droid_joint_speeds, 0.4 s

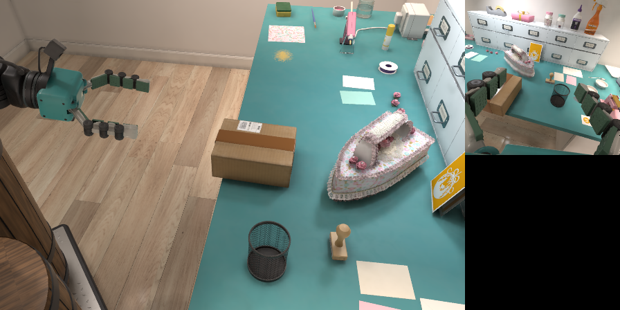R joints -110 -14 129 -75 56 -95, 252 444 317, 56 80 -21, 81 -58 -6, 112. Camera 781 265 708, -59 42 -69, 58 82 0

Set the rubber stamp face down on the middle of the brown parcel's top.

[0.66, 0.31, 0.02, 0.72, -0.49, -0.68, 0.31]
